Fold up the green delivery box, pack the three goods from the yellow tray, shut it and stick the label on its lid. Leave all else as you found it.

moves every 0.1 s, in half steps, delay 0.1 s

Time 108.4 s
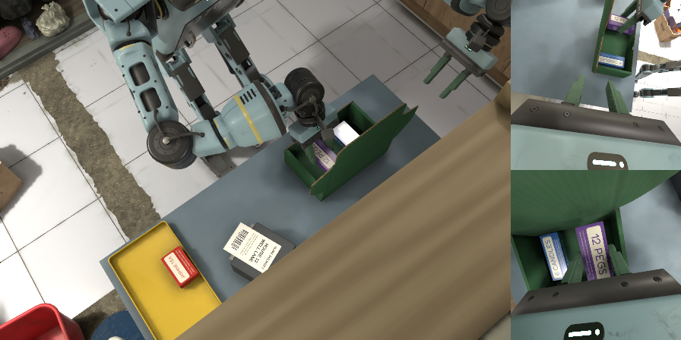C565 R523764378523593471421500438044e439723368 L588730404448577461439499580039e571701486

R500558500
R500554502e497522506
R500542502e498514504
R500528500
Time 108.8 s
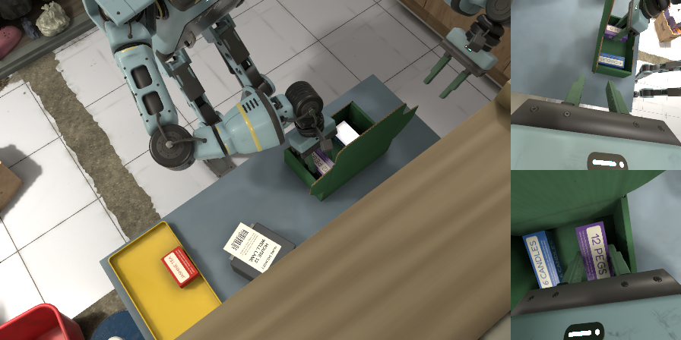C565 R523776378523593471421500438044e438728369 L588730404448577461439499580039e571701486

R500522500
R498520500498500500515
R498512500498500500503
hold
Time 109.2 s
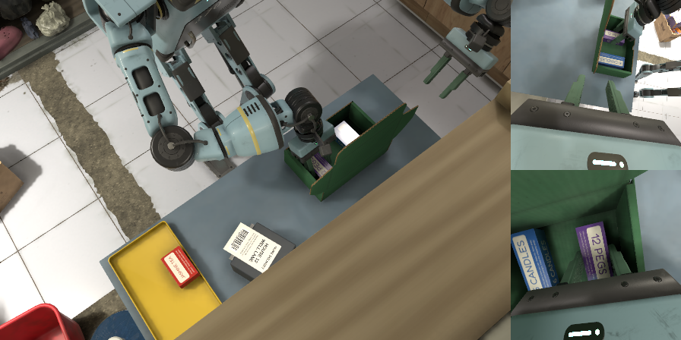C565 R523780378523593470421500438058e437730370 L588730404448577461439499580039e571701486

R500500500500500500496
hold
hold
hold
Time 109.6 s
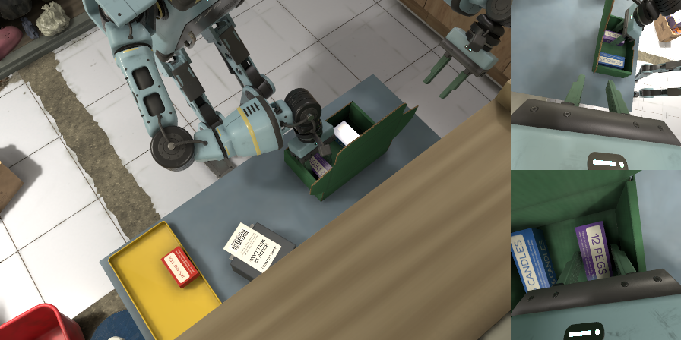C565 R523781378523593470421500438054e437730370 L588730404448576461439499580039e571701486

hold
R502480500
R500458500
R500442500
R498432500e505464491
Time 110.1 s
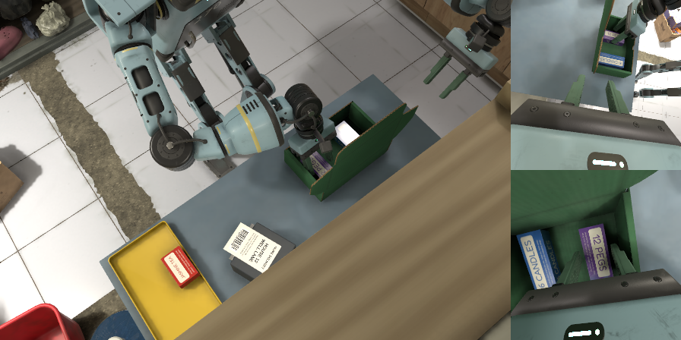C565 R523773378523593470421500438054e438727369 L588730404448576461439499580039e571701486

R494412499e502454486
R484404496502494502509e494450483
R475432491503472508500
R469464486502448514517
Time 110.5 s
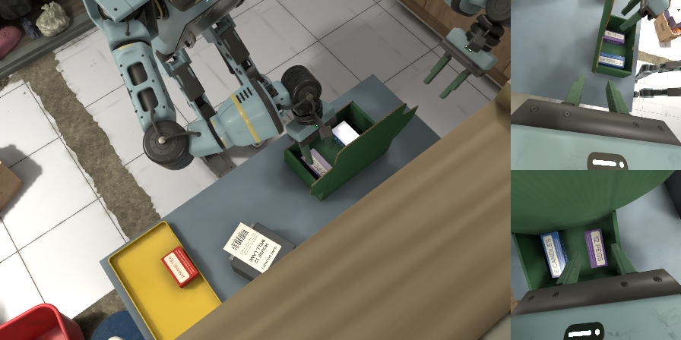C565 R520755377524593473428498431063e436717366 L588730404448576461439499580039e571701486

R462486482502436518500
R456492479502434518508
R452494478502434518500
R452492478502434518509
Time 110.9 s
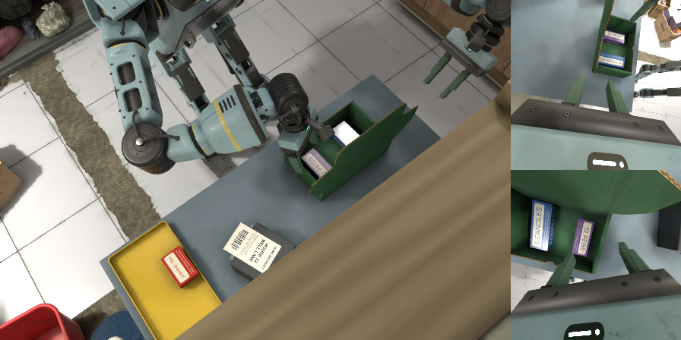C565 R510753373521597486469493405080e426714362 L588730404448576461439499580039e571701486

R452492477502434518500
R452494477502436518508
R453494475502436520500e473478493
R451494474502436520509
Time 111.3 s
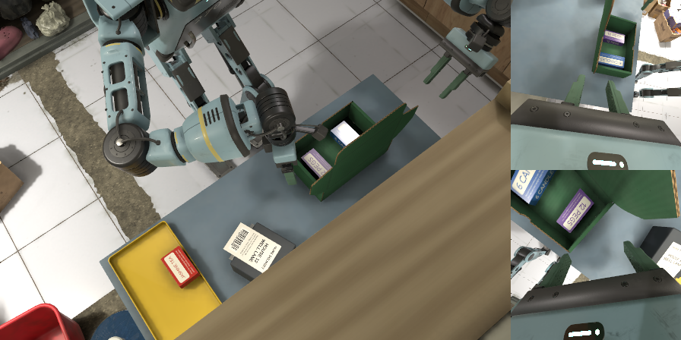C565 R500751368512599495519493402097e419710360 L588730404448576461439499580039e571701486

R453494475502436518500
R449498470502438516500
R435498454503456512500
R420498439501480506500
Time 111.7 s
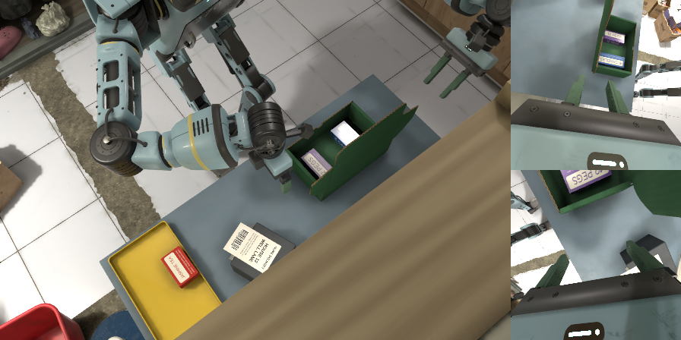C565 R488750360501600500558499419106e412708360 L588730404448576461439499580039e571701486

R412502428500494502500
R408506423500498502500e421490505
R408506419
R410506421
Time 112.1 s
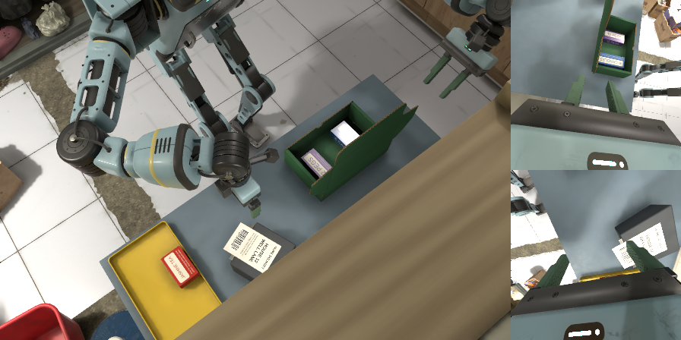C565 R468751344500600500561500421106e394707361 L588730404448576461439499580039e571701486

R410508421
R410506419
R410506421
R410510421
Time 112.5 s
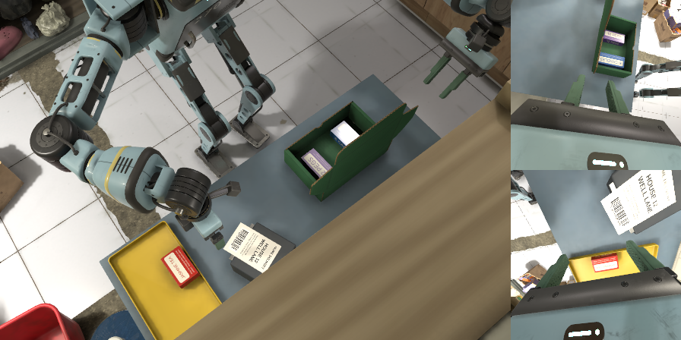C565 R448752327500600500561500420106e382707364 L588730404448576461439499579039e571701486

R418526424e471498511
R427540431e479498508
R445542450
R467534468
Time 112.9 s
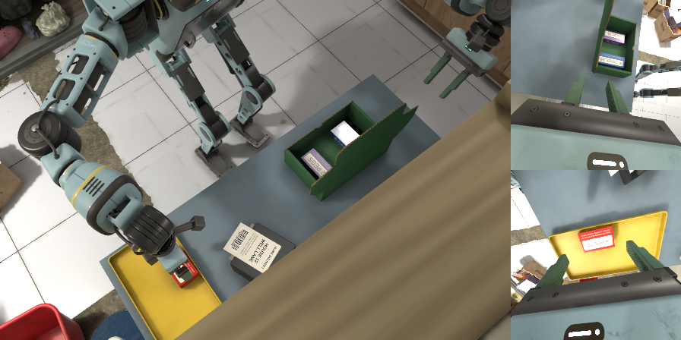C565 R432759312500600500560500420106e377707365 L588730404448577462439499579039e571701486

R486518484
hold
hold
hold
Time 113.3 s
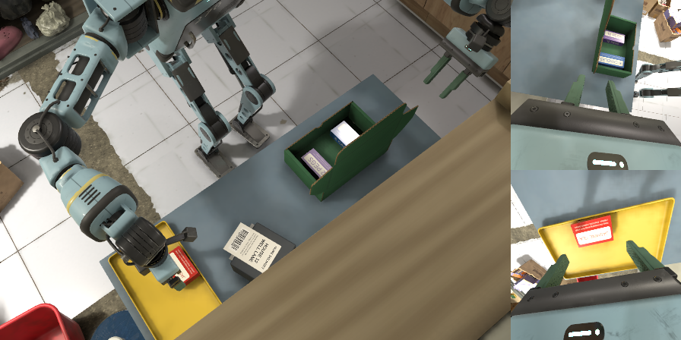C565 R430762310500600500561500420106e377707365 L588730404448576461439499580039e571701486

R508520505
R515538510
R517550512
R515552510
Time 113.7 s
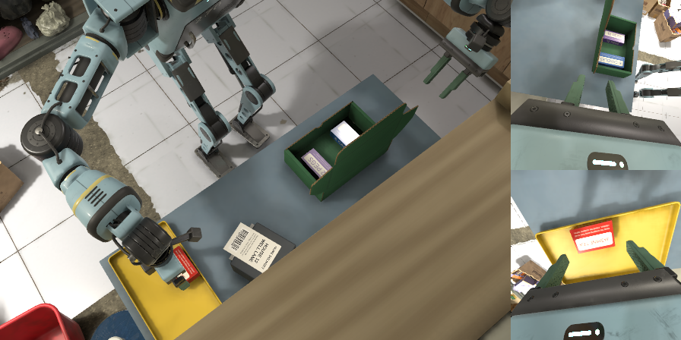C565 R433768312499600500561500420106e378710365 L588730404448576461439499580039e571701486

R511546505
R504538502
R500532502
R500530500
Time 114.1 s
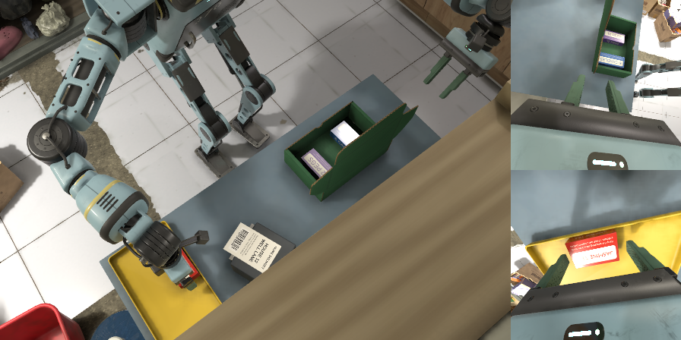C565 R434777313500600500560500420106e379713365 L588730404448577461439499580039e571701486

R500518500
hold
hold
R500498500500500500494
hold
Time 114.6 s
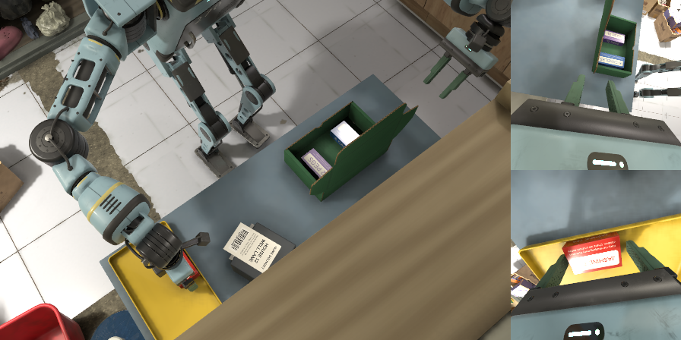C565 R434780313500600500560500420105e380713365 L588730404448576461439499580039e571701486

hold
hold
R500500500500500500485
hold
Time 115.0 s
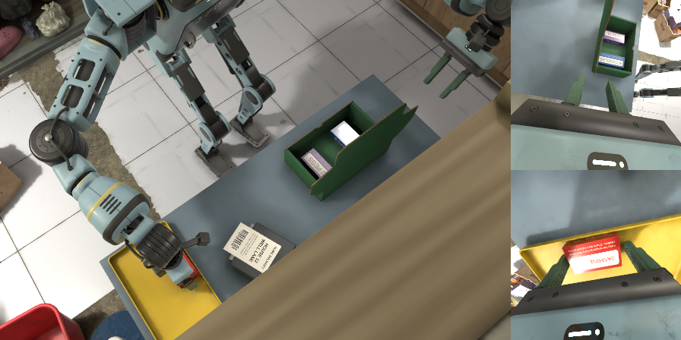C565 R434780313500600500560500420086e380713365 L588730404448576461439499580039e571701486

hold
hold
R500500500500500500490
R500500500500500500490
hold
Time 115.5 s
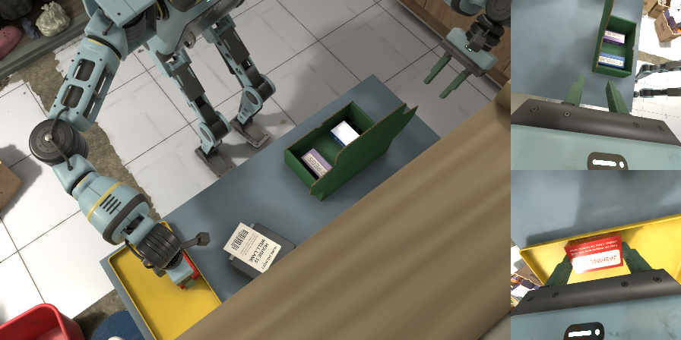C565 R434780313500600500560500420083e380713365 L588730404448576461439499580039e571701486

hold
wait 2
R500480500
R502458500
R509436509
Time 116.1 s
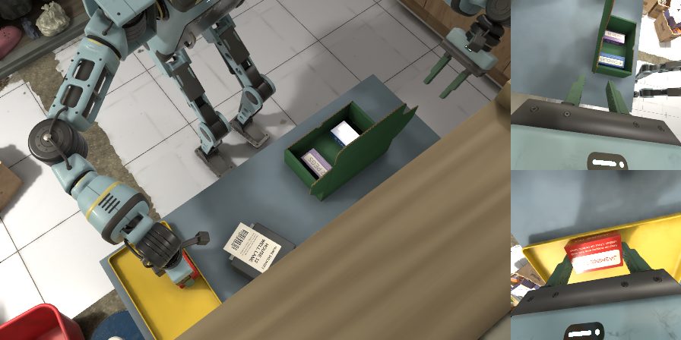C565 R434775313500600500560500420083e379712365 L588730404448577461439499580039e571701486

R518422520
R532410534
R545410547e509472495
R562428561e519478492
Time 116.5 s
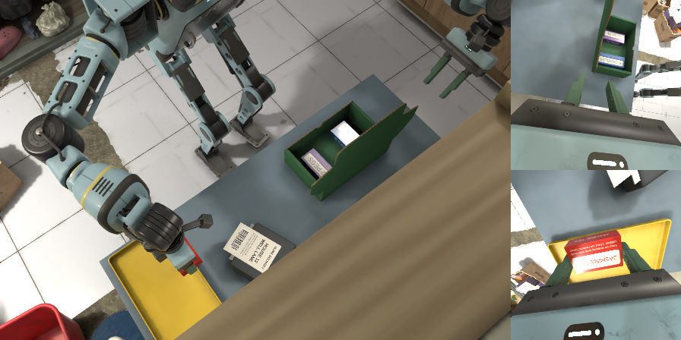C565 R441757320500600499560500420083e379707365 L588730404448576461439499580039e571701486

R577450571e529486489
R586476576
R588490576
R590496581500498500500
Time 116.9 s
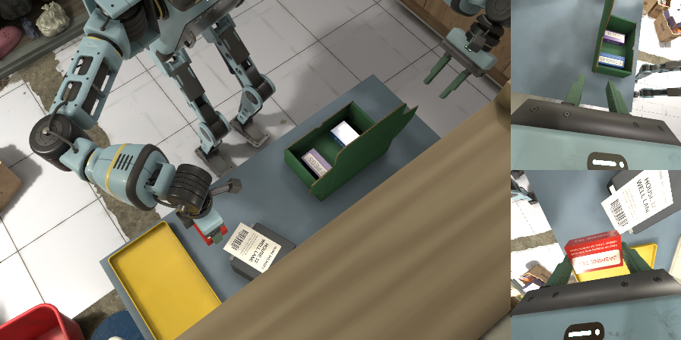C565 R459750336499600500560500420083e388706362 L588730404448577462439499580039e571701486

R592498581
R590498579
R590498579e575502492
R592500577e587498496
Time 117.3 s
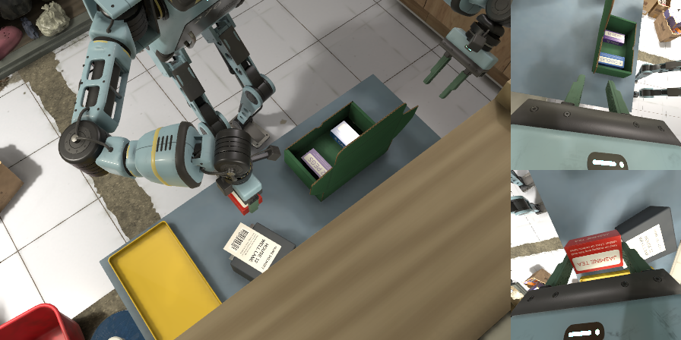C565 R478750353499600499561500421083e404708360 L588730404448577462439499580039e571701486

R594500573
R597502569502498498500
R599504568
R599506568
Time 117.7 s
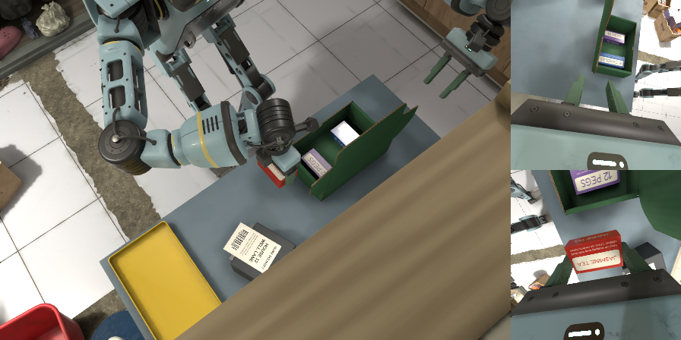C565 R500750369500600501562501421083e425709361 L588730404448577462439499580039e571701486

R599506566e601496530
R599506566
R598508563
R581516549
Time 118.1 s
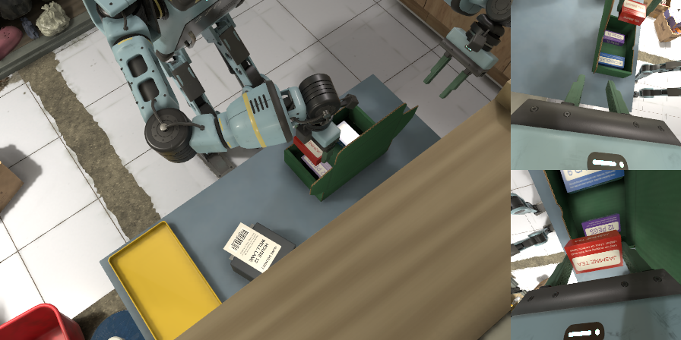C565 R521752383499600501562501421083e447709369 L588730404448577462439499580039e571701486

R565524533
R546532519
R531532510
R516520504
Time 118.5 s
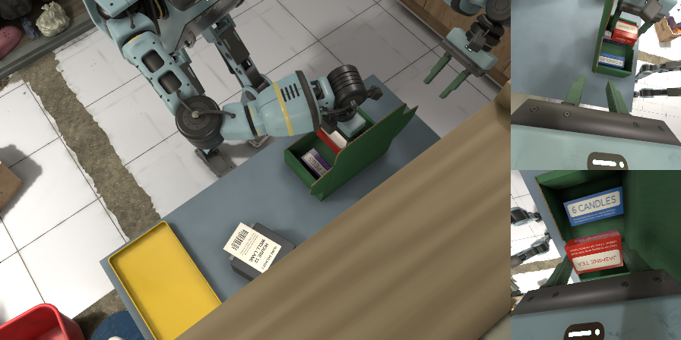C565 R532758388500600500562501421083e457711376 L588730404448577462439499580039e571701486

hold
hold
hold
R495506489
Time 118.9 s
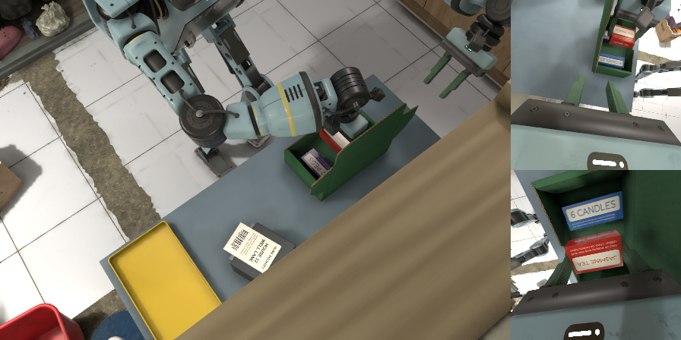C565 R533759388500600500562500421083e458711376 L588730404448577461439499580039e571701486

R490516483
R490532485
R495544491
R498550496e498516500
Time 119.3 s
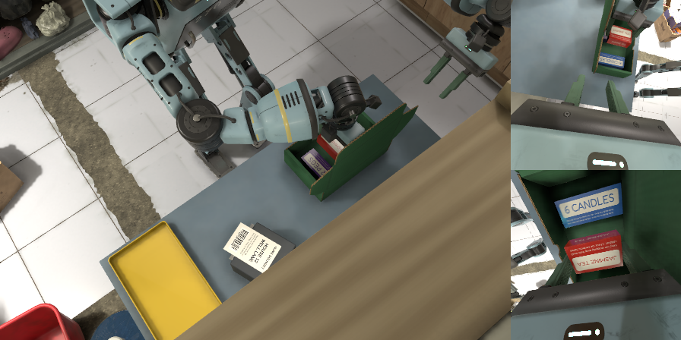C565 R531765385500600501562500421083e456715375 L588730404448577461439499580039e571701486

R500552498
R500548500
R500540502
R500530500
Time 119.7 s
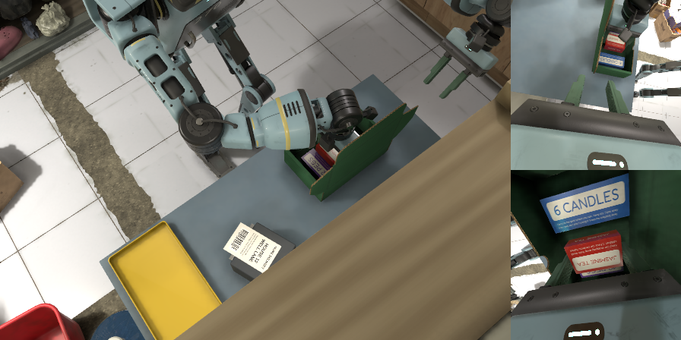C565 R531774385500600500562500421083e456718376 L588730404448577461439499580039e571701486

R498532500
R498536500500502500500
R496534498500502500514
R496532498
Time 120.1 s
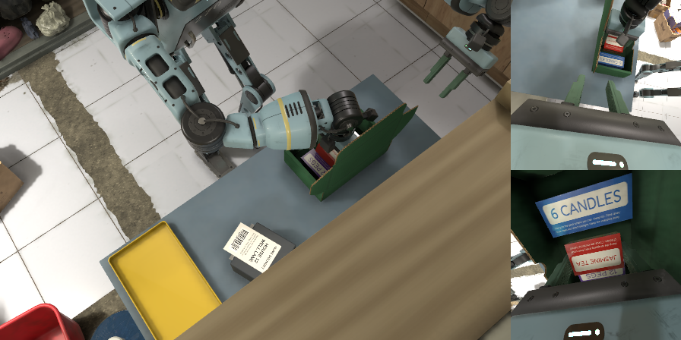C565 R532777386500600499561500421083e456720377 L588730405448576461439499579039e571701486

R494530497502500500510
R500506498
hold
hold
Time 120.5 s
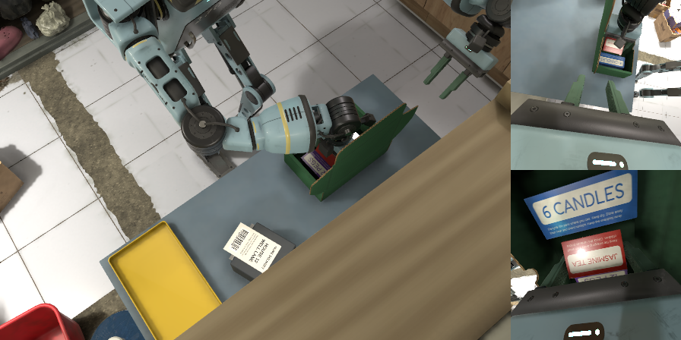C565 R531781385499600500561500421093e456722377 L588730404448576461439499580039e571701486

hold
hold
R500482500
R500462500
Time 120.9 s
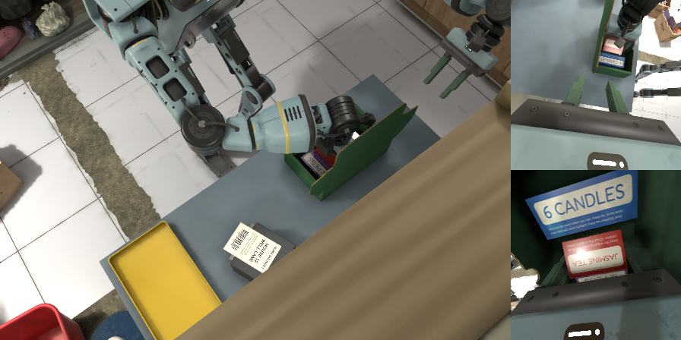C565 R531779385500600500561500421093e456721377 L588730404448576461439499580039e571701486

R500446500
R500436500
R498420500
R492404499e497450490
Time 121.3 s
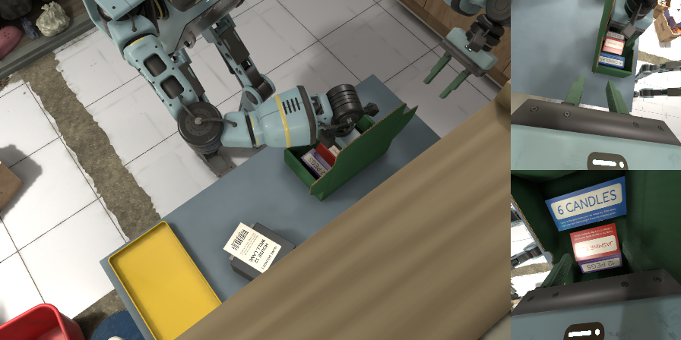C565 R531765385500600500561500421093e456715375 L588730404448576461439499580039e571701486

R476402483e480446480
R456410465
R443418449
R440424443500500500494e441454467
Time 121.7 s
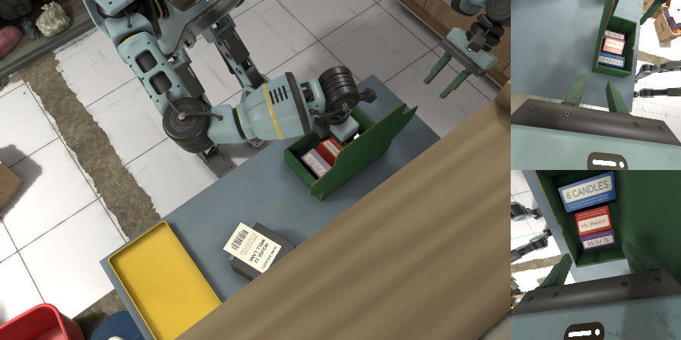C565 R523745379500600500561500421093e448704369 L588730404448576461439499580039e571701486

R445434435502500498500e443456471
R457442431504500498479e456464481
R472452424505500494500e463470488
R484464424507500491475
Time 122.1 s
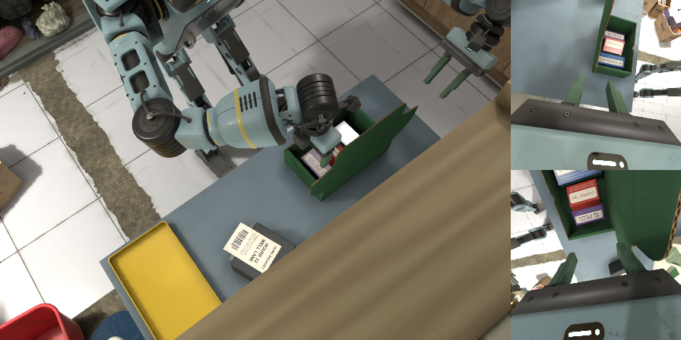C565 R513732363503600502561500421066e438696365 L588730404448576461439499579039e571701486

R494472425509500489500
R498480425507500491488
R501480442505500492500
R500488462503500494500
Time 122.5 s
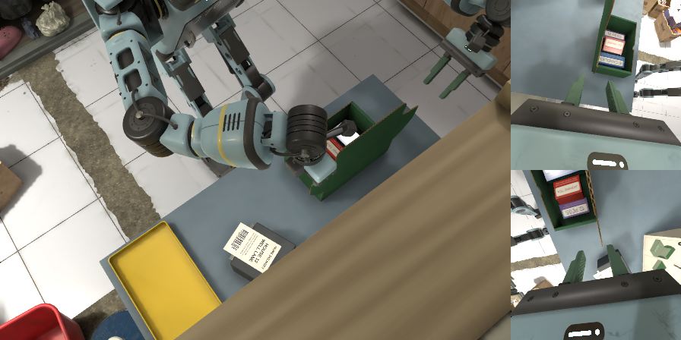C565 R512726348510599508561500421040e436694364 L588730404448577462439499580039e571701486

R500496482
R501498494
hold
hold
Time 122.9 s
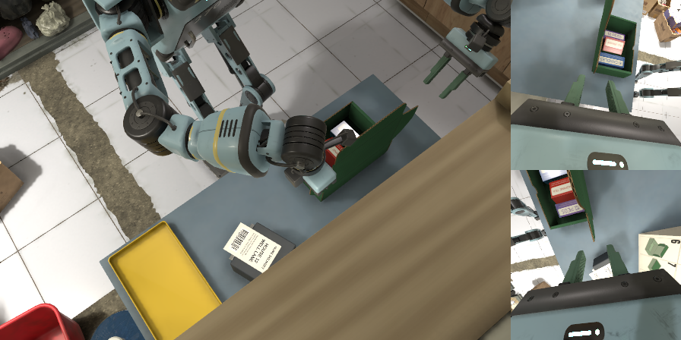C565 R512725346511599508561500421040e437694364 L588730404448577461439499580039e571701486

R496504520498500504507
R491508543495500508524
R486516573493502511500
R487522593490504515524e494496497
